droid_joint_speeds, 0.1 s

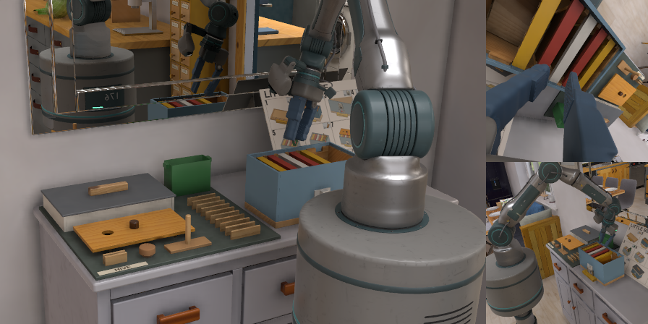R joints 23 43 90 18 62 -51, 564 -155 194, -12 34 -93, -29 89 36, 27. Torso joints 306. Base. Camera -911 869 748, 81 -48 -33, -50 -86 3

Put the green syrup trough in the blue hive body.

[-0.33, 0.07, -0.20, -0.27, 0.04, -0.16, 0.70, 0.000, 0.000, 0.000, 0.00]
